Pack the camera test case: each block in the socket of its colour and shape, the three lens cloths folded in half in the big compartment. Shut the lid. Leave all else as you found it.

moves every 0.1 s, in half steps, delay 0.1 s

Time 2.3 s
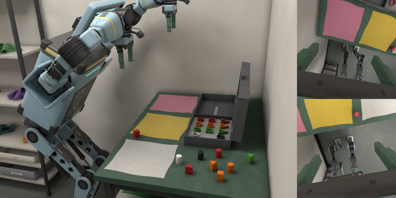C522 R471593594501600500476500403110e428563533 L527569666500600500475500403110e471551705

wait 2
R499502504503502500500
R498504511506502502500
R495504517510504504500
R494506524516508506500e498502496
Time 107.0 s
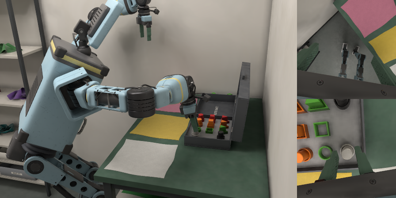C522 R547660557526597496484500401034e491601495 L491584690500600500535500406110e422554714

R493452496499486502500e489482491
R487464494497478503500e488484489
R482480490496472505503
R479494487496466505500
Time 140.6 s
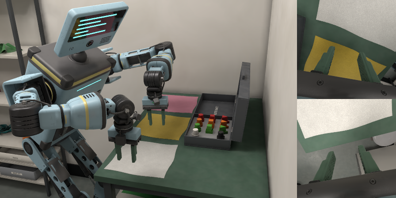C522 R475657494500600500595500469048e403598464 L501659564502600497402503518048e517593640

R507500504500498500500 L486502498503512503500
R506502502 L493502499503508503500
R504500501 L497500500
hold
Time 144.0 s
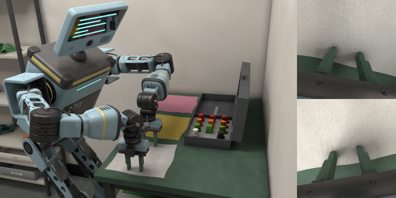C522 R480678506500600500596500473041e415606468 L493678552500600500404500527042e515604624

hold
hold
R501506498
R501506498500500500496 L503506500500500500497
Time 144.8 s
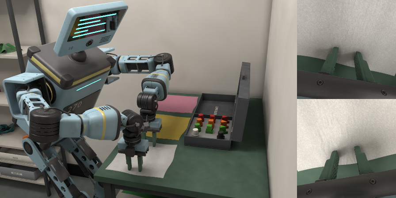C522 R480678506500600500596500473029e414606468 L492679553499600500404499527029e515604624

hold
R501506498500500500495 L504506498500500500497
hold
R501506498500500500496 L504506498500500500494
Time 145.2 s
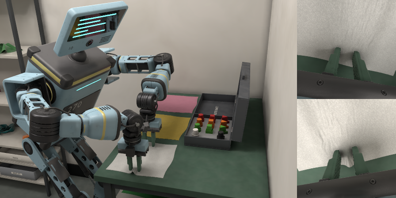C522 R480678506500600500596500473025e415606468 L492679553499600500404499528026e514604624

hold
hold
R501506498500500500495 L503506500498500499496
hold
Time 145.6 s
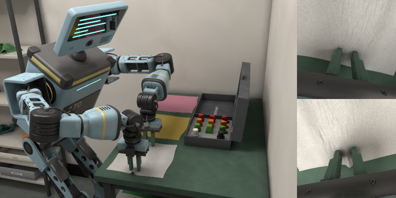C522 R480678506500600500596500473017e415606468 L492679552499600500404499528017e514604624

hold
R501506498500500500495 L503506500501500498495
hold
hold
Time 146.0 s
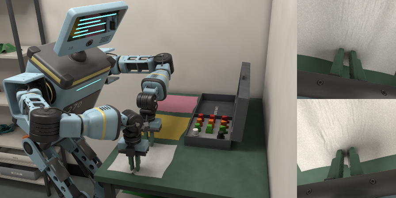C522 R480678506500600500596500473013e415606468 L492679552500600500404500528013e514604624

R501506498500500500495 L504506501500498500496
hold
hold
R500506497500500500497 L503506500500500500497
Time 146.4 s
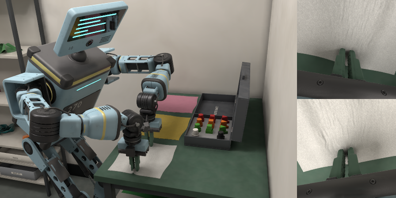C522 R480678507500600500596500473008e415606468 L492679552500600500404500527008e515604624

hold
L503504500500500500507
hold
hold
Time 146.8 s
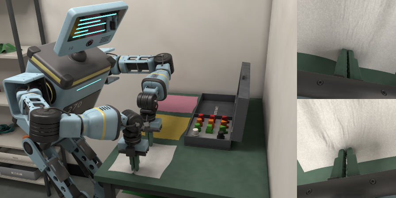C522 R480678507501600500596499473005e414606468 L493679552500600500404500527004e515604624

R500506497500500500509
R500506497500500500490 L502506501500500500495
hold
hold
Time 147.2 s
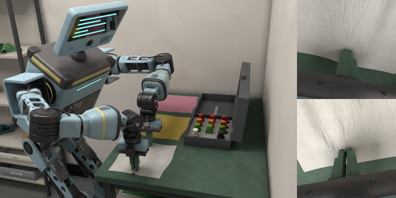C522 R480678507501600500596499473002e414606468 L493679552500600500404500527000e515604624

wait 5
L502500501
L500494500501500498512
L501490498
L500488497500500500527
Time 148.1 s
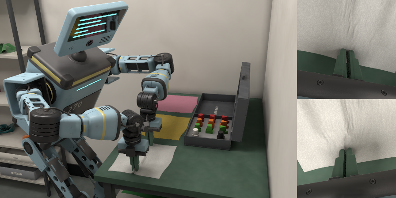C522 R480678507501600500596499473002e414606468 L493678552500600500404500527011e515604624

L500490497
L498494496500500500526
L500498494
L500502494
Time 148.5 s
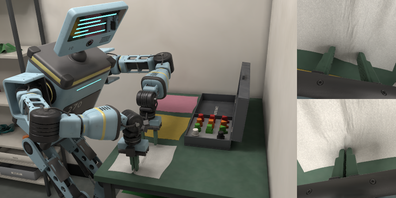C522 R480678507501600500596499473002e414606468 L493676552500600500404500527052e514603624

L500506497
L501508498
L501508498
L500508500
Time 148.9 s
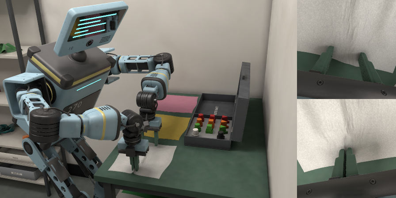C522 R480678507501600500596499473002e414606468 L493677551500600500404500527052e514603623

L500508500
L500506500
L500506500e498494496
L500506500e498494496
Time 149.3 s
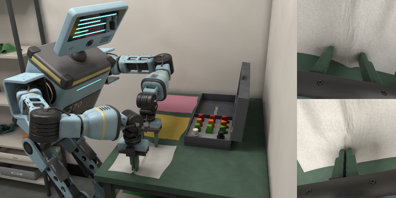C522 R480678507501600500596499473002e414606468 L493678551500600500404500527052e514604623

hold
hold
L500504500500500500495
hold
hold
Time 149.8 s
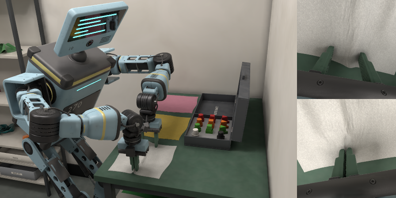C522 R480678507501600500596499473002e414606468 L492679551500600500404500527048e514603623

hold
L501504498500500500497
hold
hold
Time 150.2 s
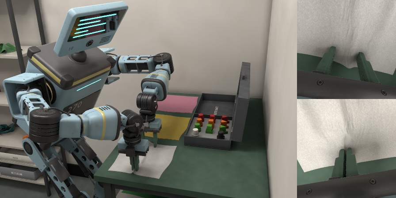C522 R480678507501600500596499473002e414606468 L492679551499600500404499527045e514603623

hold
L503504500498500499497
hold
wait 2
L504504498501500498497
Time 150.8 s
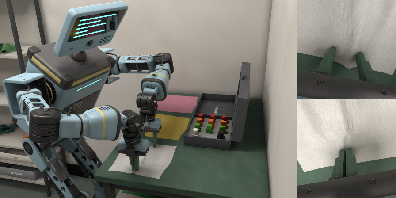C522 R480678507501600500596499473002e414606468 L492679551499600500404500527042e514603623

hold
hold
hold
L503504500498500499496
